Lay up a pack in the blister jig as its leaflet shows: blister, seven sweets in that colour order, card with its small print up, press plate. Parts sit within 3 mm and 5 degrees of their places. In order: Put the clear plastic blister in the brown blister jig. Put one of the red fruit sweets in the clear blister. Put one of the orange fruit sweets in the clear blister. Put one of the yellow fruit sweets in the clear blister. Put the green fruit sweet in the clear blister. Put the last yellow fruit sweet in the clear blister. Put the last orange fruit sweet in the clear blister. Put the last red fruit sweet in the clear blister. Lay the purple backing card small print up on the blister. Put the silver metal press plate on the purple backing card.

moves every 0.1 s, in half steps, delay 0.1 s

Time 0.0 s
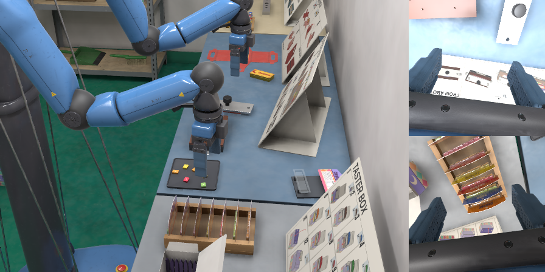C533 R498688512500600500534500594094e421652517 L526688647500600500534500594094e452654629

hold
B500500503
B500502512
B501504524
B501506535
B501507545
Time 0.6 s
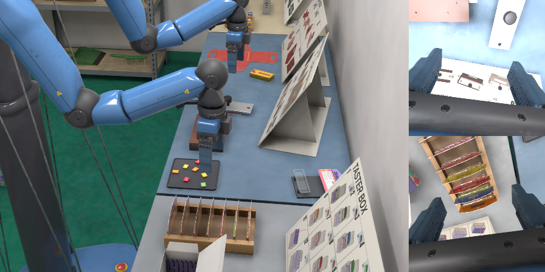C533 R501688518500600500529500596094e424652520 L523688655500600500529500596094e450654633

B501508554
L500500503 B501509562
B501511568
B501511573
B501511576
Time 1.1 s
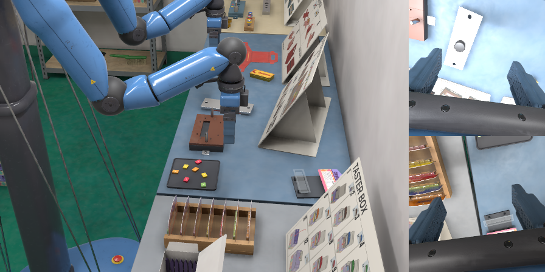C533 R514688552500600500507500600094e437652534 L503688690500600500507500600094e439654651

R498498501 B501512576
B501512575
B501511573
B501510568
B501509561
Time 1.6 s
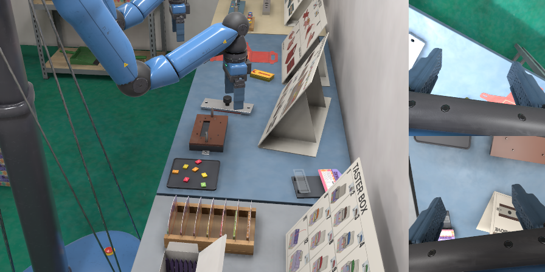C533 R518688597500600500478500598094e450652558 L469689726500600500478500598094e418654670

B501508552
B501507543
B501505533
B500503522
B500501510
